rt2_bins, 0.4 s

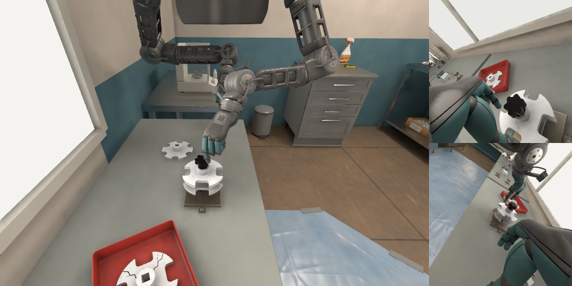R 85 10 1054, 0 0 -100, 89 -45 0, 72, tips 15 3 125, 23 90 126, 7 91 125, -10 40 66. L 389 -99 1038, 0 0 -100, -70 71 0, 34, tips 15 -13 124, 15 -80 125, 7 -43 74, -10 -40 66. Base. Camera 873 -196 1407, -82 16 -55, 19 98 0

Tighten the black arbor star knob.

0 128 128 128 128 128 128 63 128 128 128 128 128 128 128 128 128 128 128 128 124 107 127 128 128 236 164 128 128 128 128 128 128 128 128 128 128 128 128 128 128 128
